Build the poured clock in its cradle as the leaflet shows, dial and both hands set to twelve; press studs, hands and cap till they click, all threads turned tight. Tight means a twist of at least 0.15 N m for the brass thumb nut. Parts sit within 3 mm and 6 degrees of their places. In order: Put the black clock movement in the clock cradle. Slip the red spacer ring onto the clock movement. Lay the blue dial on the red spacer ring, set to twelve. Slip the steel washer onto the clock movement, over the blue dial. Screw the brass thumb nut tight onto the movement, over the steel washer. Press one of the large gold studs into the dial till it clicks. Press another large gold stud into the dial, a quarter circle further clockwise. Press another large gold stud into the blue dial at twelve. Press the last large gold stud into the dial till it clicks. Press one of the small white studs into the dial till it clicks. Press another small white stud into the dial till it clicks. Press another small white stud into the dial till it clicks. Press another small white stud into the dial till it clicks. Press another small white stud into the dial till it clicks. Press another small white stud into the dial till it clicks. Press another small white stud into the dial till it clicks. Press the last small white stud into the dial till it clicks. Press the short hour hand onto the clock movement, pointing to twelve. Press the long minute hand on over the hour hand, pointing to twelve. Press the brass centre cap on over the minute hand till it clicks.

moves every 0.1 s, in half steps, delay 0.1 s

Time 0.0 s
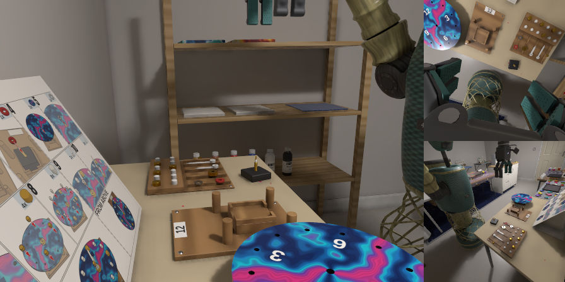C514 R529483402500600499476501597112e581403508

hold
R502502500
R502510500e500510500
R500522500e500524500
R500534500e500536500
R500540500e500540500
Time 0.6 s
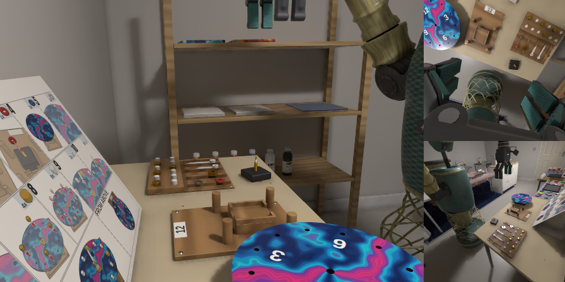C514 R529486402500600499476501597112e581406508

R500548500e500542498
R500552500e498542499
R500544498e498542500
R500540498e500542500
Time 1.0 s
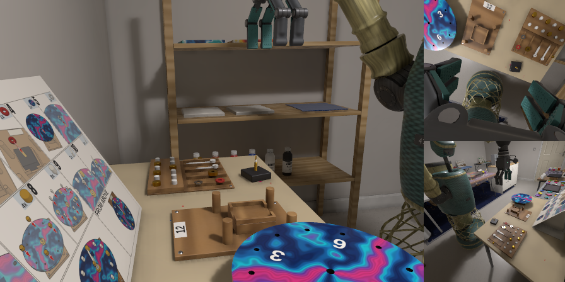C514 R529496402500600499476501597112e581415508

R502542500e502542500
R500544500e500542500
R500538500e500540500
R500536500e500540500
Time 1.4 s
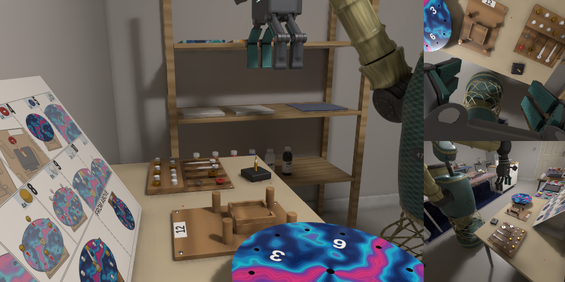C514 R529506402500600499476501597112e581424508

R502538500e500540500
R500542500e500540500
R500540500e500540500
R500538500e500540500
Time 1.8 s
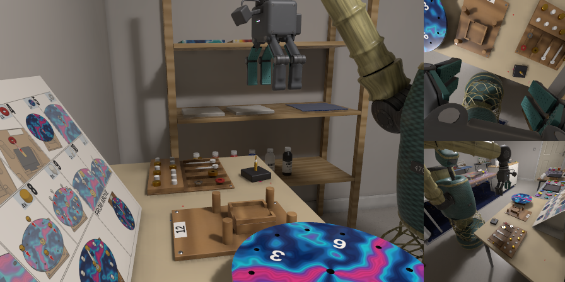C514 R529514402500600499476501597112e581432508

R500536500e500540500
R500540500e500540500
R500540500e500540500
R501540498e500540500
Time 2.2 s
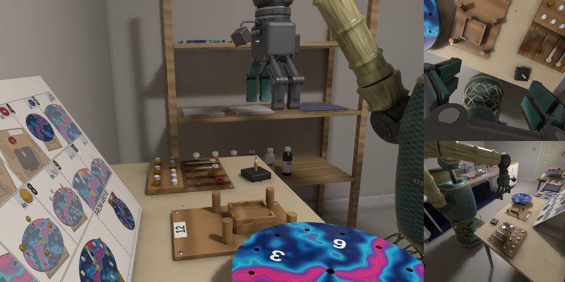C514 R529523402500600499476501597112e581441508

R501538498e500540500
R500536500e502540500
R500528500e502540501
R500516500e502528501
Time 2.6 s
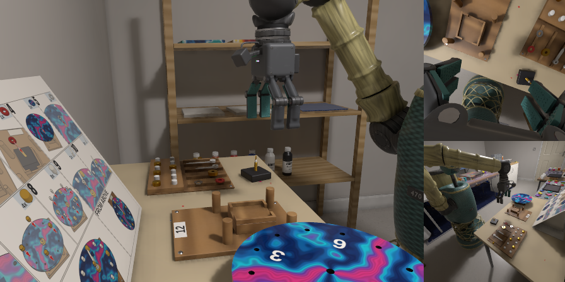C514 R529531402500600499476501597112e581450508

R500506500
hold
R502502500
hold
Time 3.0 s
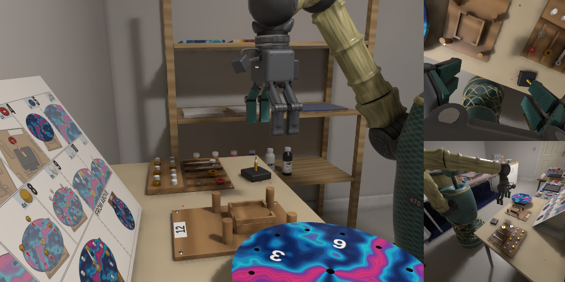C514 R529533402500600499476501597112e581453508

hold
R500502510500496500500
R498506525500492500500
R497512550500490500500
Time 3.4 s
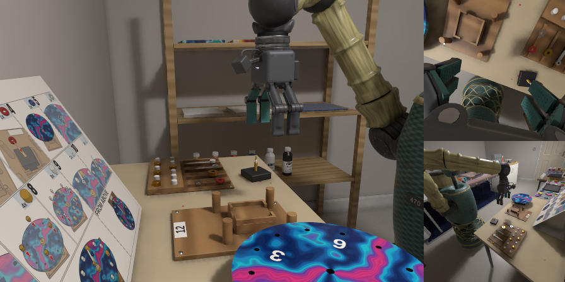C514 R529533402500600499475501597112e581453509

R496518569500490500474e498510562
R495526583502492500500e497514575
R494532588502492500500e497516577
R494538581502490500500
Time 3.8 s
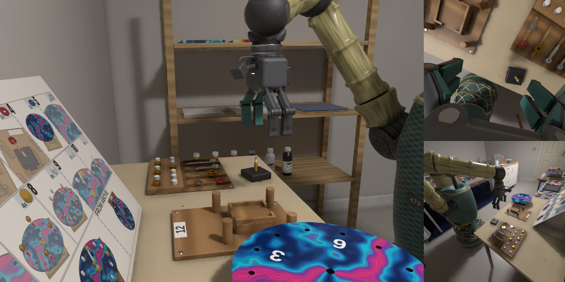C514 R528537416500600499468501595101e581455521

R496542571500490500500
R498546552502492500500
R500542533502492500500
R499530515e487514515
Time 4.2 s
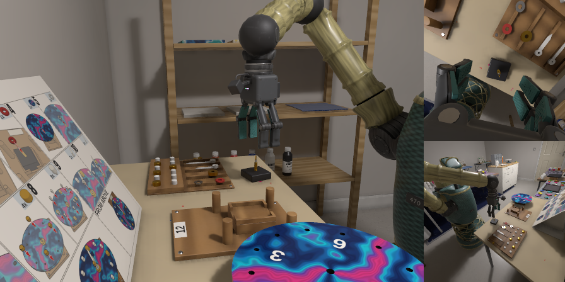C514 R527546432500600500461500592086e580459535

R499520506500498500500e490510509
R500510502
hold
hold
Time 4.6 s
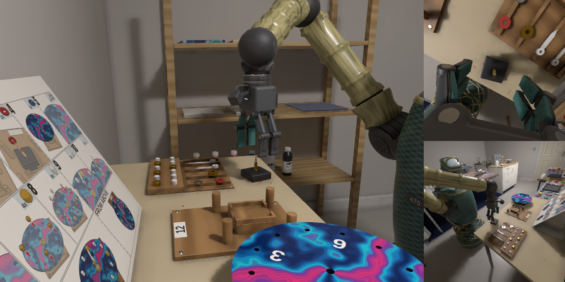C514 R526551434500600500459500591086e579461537

hold
R500514500500500500490
R500528500
R498540500
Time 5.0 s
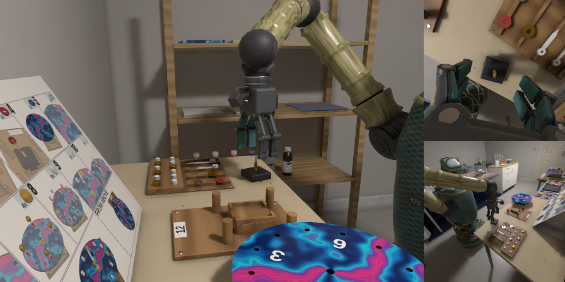C514 R526553434500600500459500591083e579461537

R500544500
R500542500e484510493
R500534500e485510495
R500524500500500500500e489506496
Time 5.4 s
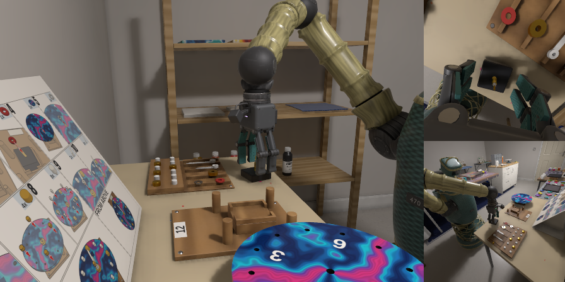C514 R526562434500600500459500591076e576462535

R500514500e495504497
hold
hold
R502498500500500500470
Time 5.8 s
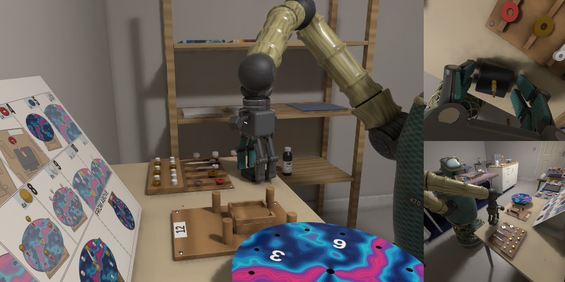C514 R526565434500600500459500591076e574463534

hold
hold
hold
R500498498
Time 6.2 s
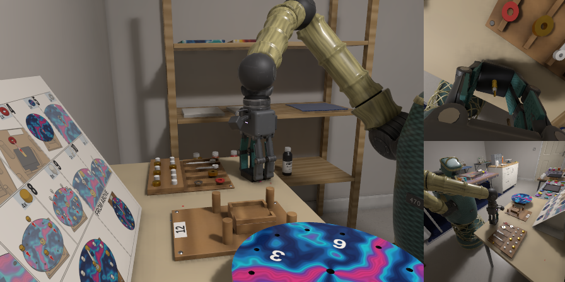C514 R526565434500600500459500591055e574463535

R500486498
R498472492
R495456468500504500500
R490448441500510500500e501484451
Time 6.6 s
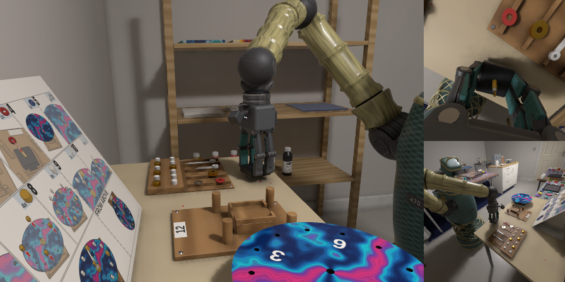C514 R526561433500600500460500592055e575463534

R487450417502512500500e493484426
R484460405500512500500e490488412
R482468395500512502500e488492404
R482474395499512502500
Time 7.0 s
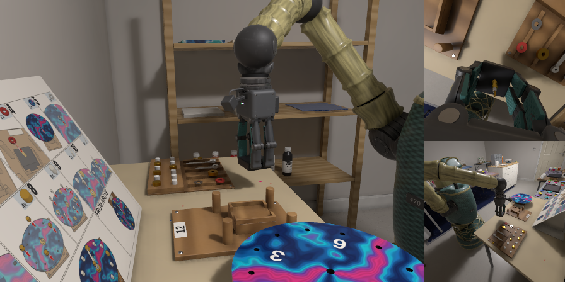C514 R523551415501600501468500595055e574459519

R481480393498512500500
R483486393498512500500e485508401
R484496395500512500500e485514403
R483504401499512502500e488516406
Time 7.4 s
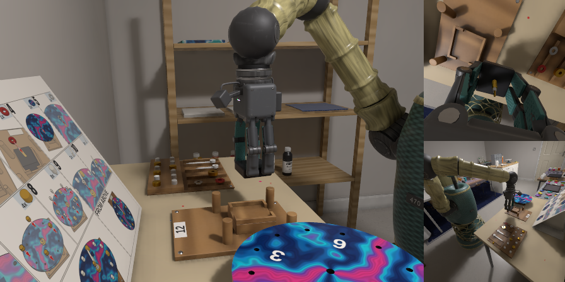C514 R519547391501600501477500597055e571460498

R485514419499512502500e490518422
R490520441498510500500
R494522466498506500500
R497520486
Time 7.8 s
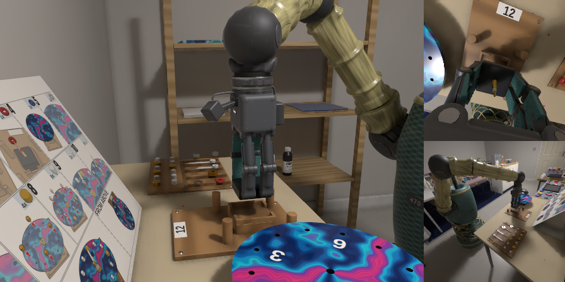C514 R516550375501600500484500599055e569464480

R500510498
hold
hold
hold
R500504500
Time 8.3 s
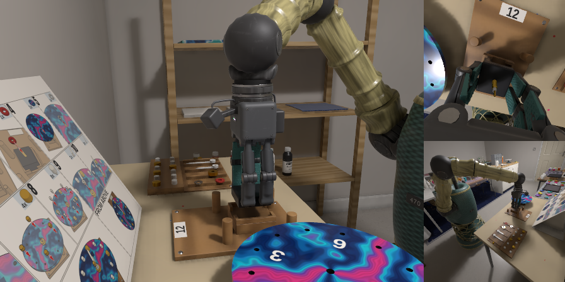C514 R516552374500600500485500599055e569464478

R500510500
R500516500
R502520501500502500500
R502520500
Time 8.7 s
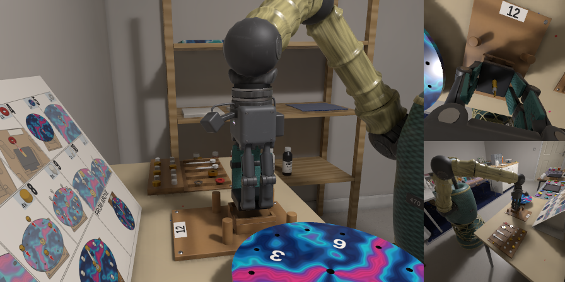C514 R516554375500600500485500599055e568465478

R502518500500500500500
R500514500
R500510500
hold
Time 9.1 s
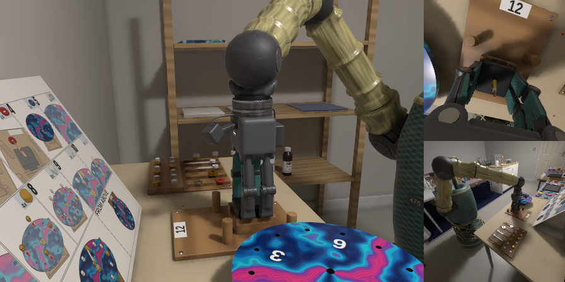C514 R516558375500600500485500599055e568465477

hold
R500502500500500500517
hold
hold
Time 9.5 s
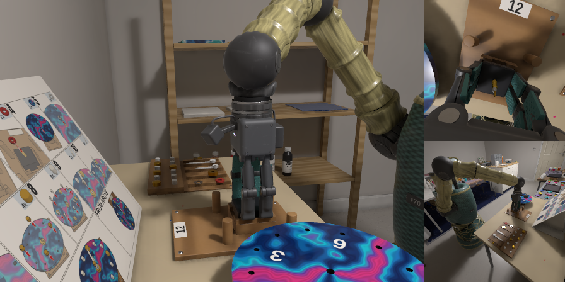C514 R516558375500600500485500599060e567466477

hold
R502492500
R500478500e501496504
R500456500e506492507
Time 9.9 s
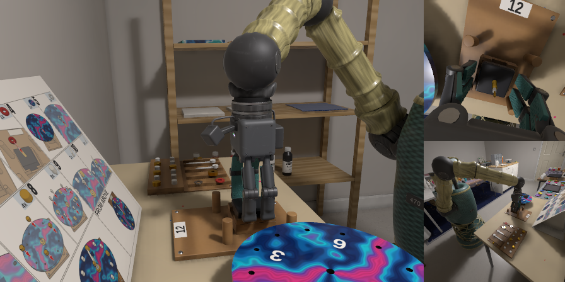C514 R516558375500600500485500599073e568465477

R499432502e514486509
R495428522500500500464e516484525
R486444555e510482551
R477470586e504486571
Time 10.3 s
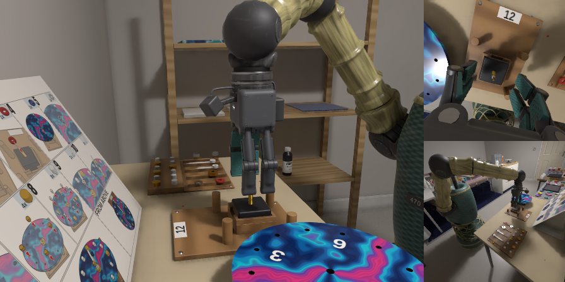C514 R516546376500600500485500599067e570463480

R474494601e501492582
R475514602e497498583
R475526602e494502581
R474536599e493506576
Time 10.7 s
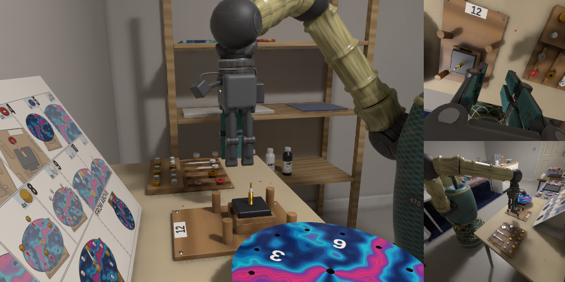C514 R511543396500600499485501599037e570461498

R476544592e492510570
R481548576e492512555
R487548559e491512539
R492542535e491510523
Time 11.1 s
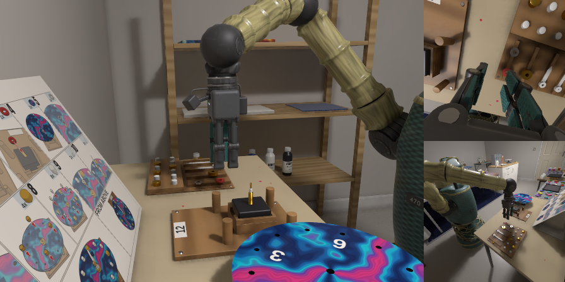C514 R505553416500600499485501599037e569463513

R496530517e494506508
R497518507e496504501
Re498502499
hold
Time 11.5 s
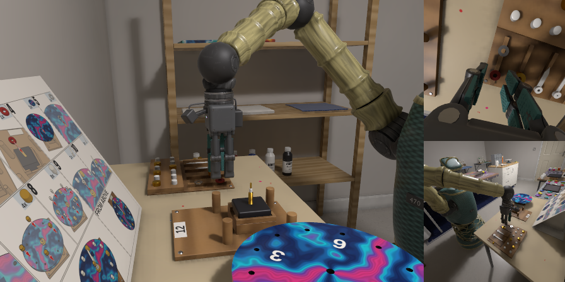C514 R504560421500600500485500599037e567464516

hold
R501500498
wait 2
R501500498
hold
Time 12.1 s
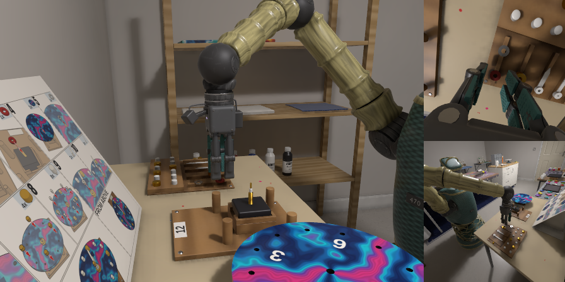C514 R504560421500600500485500599037e567464516

hold
hold
R499508502500500500494
R497516505
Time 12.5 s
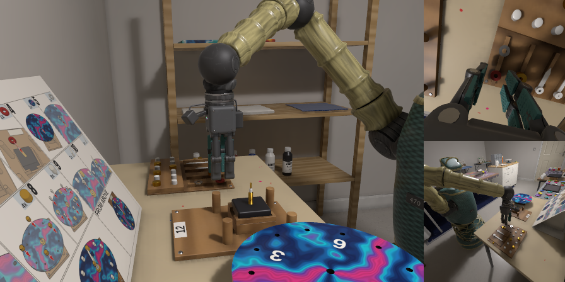C514 R504560421500600500485500599037e567464516

R499518502
R500514500
R500508500
R500506500
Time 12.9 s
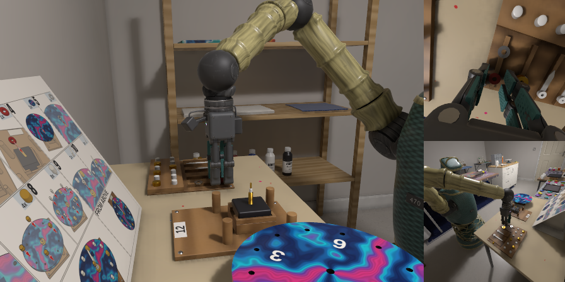C514 R504563421500600500485500599031e566465515

hold
hold
R500498500500500500485
hold
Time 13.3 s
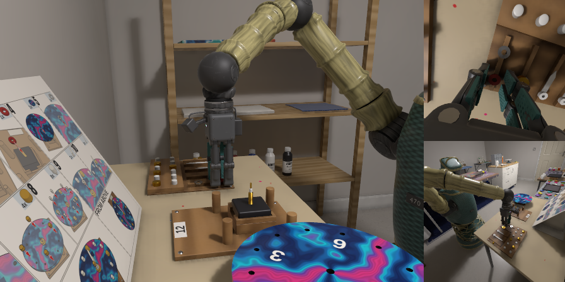C514 R504564421500600500485500599030e566465515

hold
R500500500
R500498500
R500486500
R503470493e506494501
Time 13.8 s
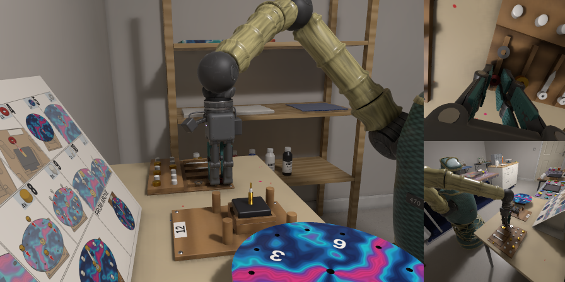C514 R504564422500600500485500599018e566465515

R507452470e508490484
R514442445e512486462
R521442421e511486442
R524448410e508488430
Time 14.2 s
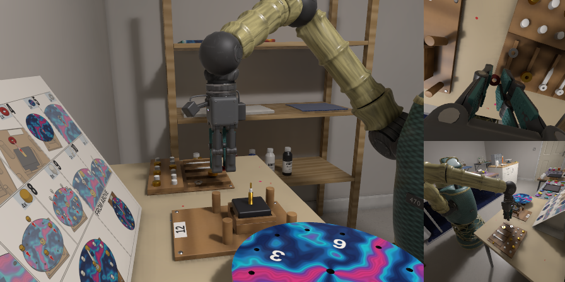C514 R506553413500600500485500599018e568463512

R524458402e507492422
R527464397e506496419
R528474399e504500419
R525480404e505504423
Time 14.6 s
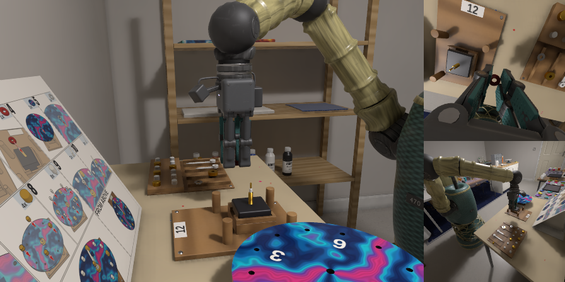C514 R512544392500600500485500599018e570461496

R522492417e503506434
R517502434e500508447
R509512461e497506468
R506514482e496506484
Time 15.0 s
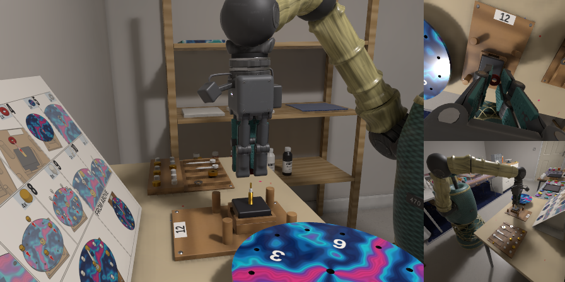C514 R516543376500600500485500599018e571462481

R503508495e499502496
Re500502500
hold
R500500500
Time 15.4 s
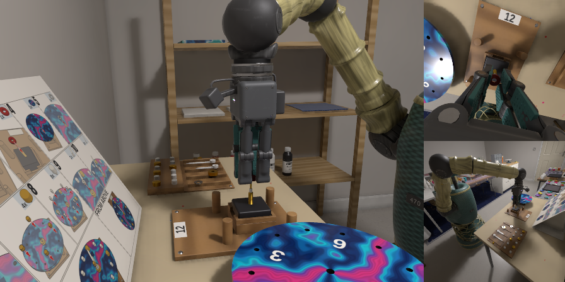C514 R516544374500600500485500599018e570463479

hold
hold
R500500502
hold
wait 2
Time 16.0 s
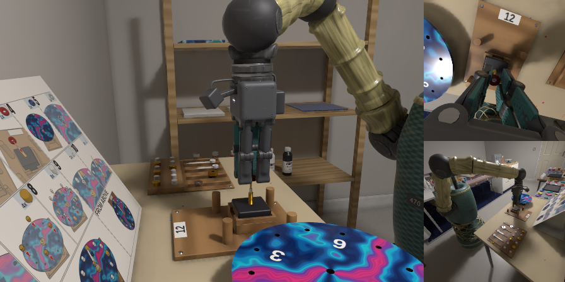C514 R516544375500600500485500599018e570463479

R498504500
R498510500
R498518500
R500522500
R500522500
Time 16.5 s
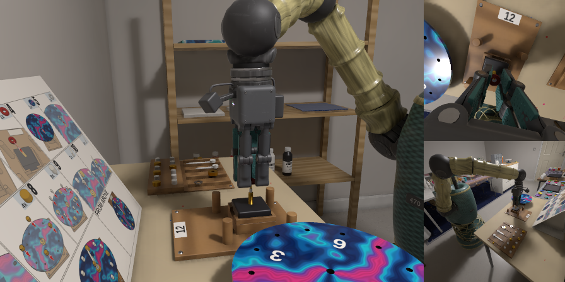C514 R516547375500600500485500599018e570463479

R500520500
R500516500
R500512500e494504499
Re494502501
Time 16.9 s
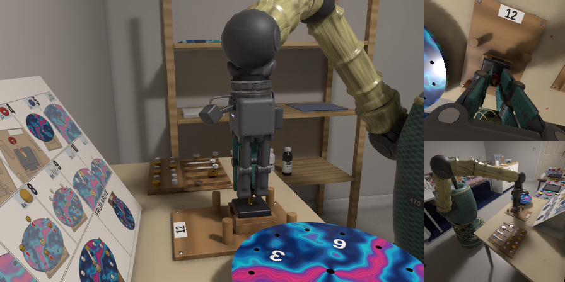C514 R516551375500600500485500599018e569464478

hold
hold
hold
R500508500
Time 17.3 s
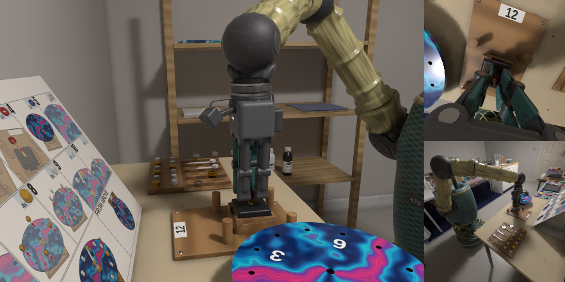C514 R516552375500600500485500599018e568464478

R500516500
R500518500
R502514500
R502508500
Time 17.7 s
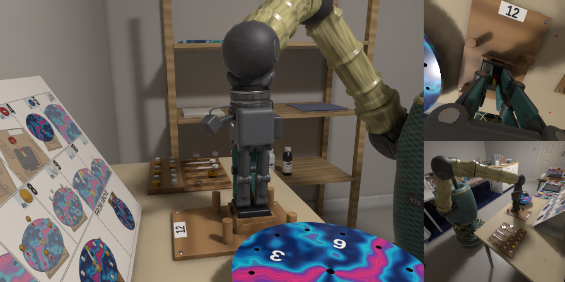C514 R516555375500600500485500599018e568465478

R500504500500500502509
R500502500
hold
hold
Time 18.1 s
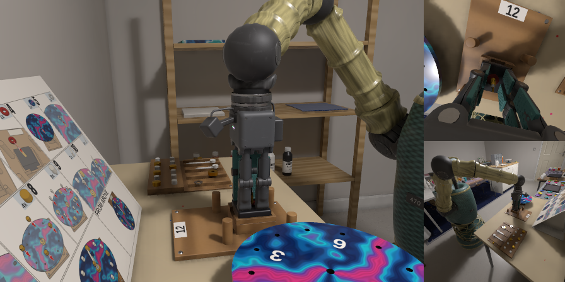C514 R516555375500600500485500599027e568465478

R502500500
R502488500
R500472500e501498504
R500454498
R500448500498500499500
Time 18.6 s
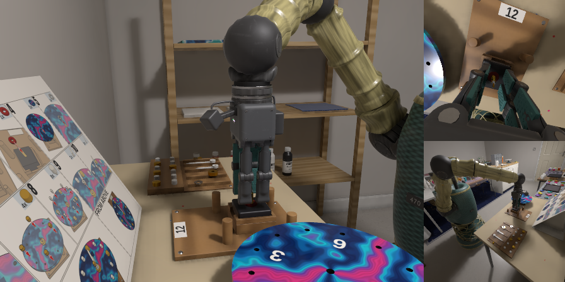C514 R516551375500600500485500599027e568464478

R505454497485496497500
R509466496472492496500
R518474496464492494500
R529480491462492495509e476512590
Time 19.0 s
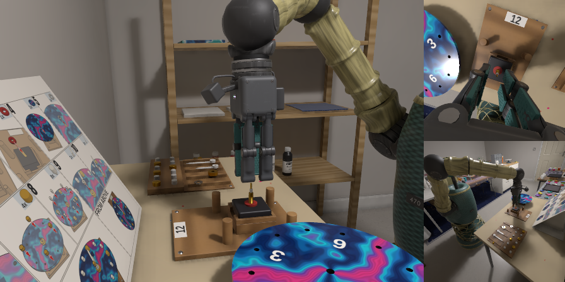C514 R517543374502599486482514597027e569463485

R540486488460494495500
R544492488460496495500
R548496487460498495500
R548502487462500495500
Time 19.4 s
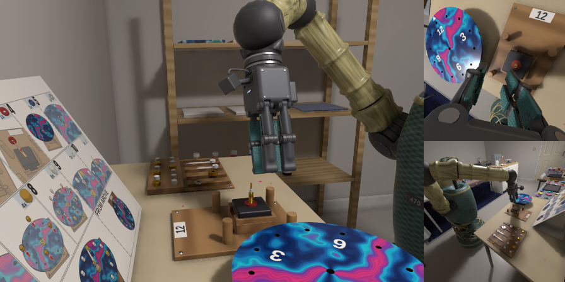C514 R526540372506591459479541589036e565465503

R546506487461502493500
R546510485459502493500
R546512485460506495500
R546514485462508495500
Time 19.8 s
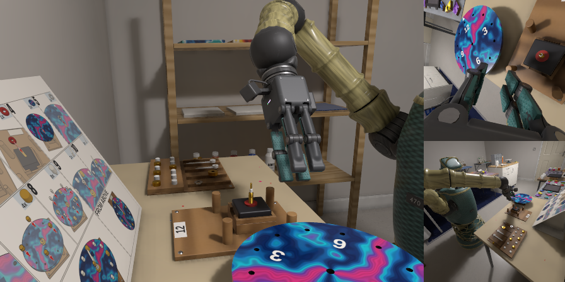C514 R535541369508576435482565574036e561470518

R543516484462510497500
R540520485462512497500
R539522483462514497500
R537524481464518496500
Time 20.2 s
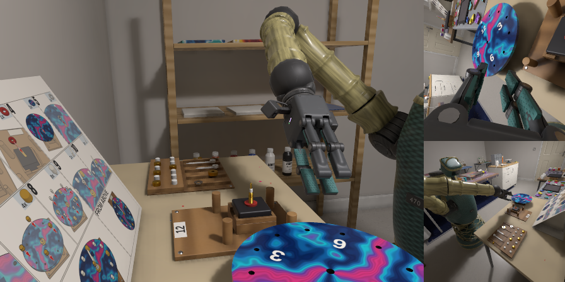C514 R544545365503555417490583554036e558474525

R533528482467520498500
R529528483467522500500
R521528483469524499500e508482447
R515528484471526499500e507480433
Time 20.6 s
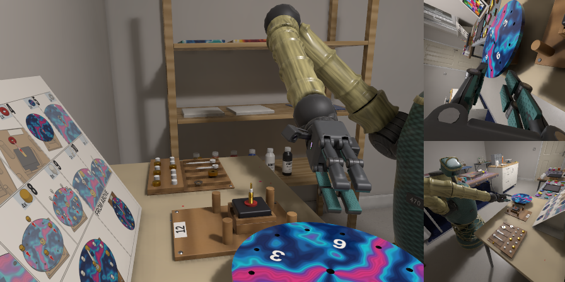C514 R550551361490533406498594533036e558473521

R511526485473528500500e505484423
R505524486474528502500e501490418
R500522490476530504500e502494413
R498516490479534505500e502496411
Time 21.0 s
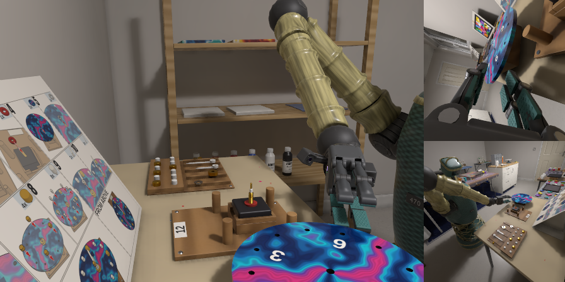C514 R552556358471514405502599514036e559470506

R498512492482536504500e505498406
R497512495485532506500e506502412
R497508497491520504500
R499506496
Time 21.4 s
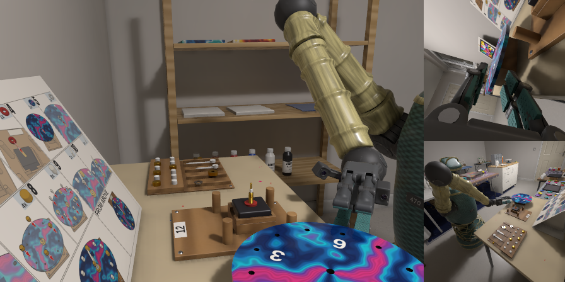C514 R551559357450501414500600501036e560470488

hold
hold
hold
R500500500
R498500499
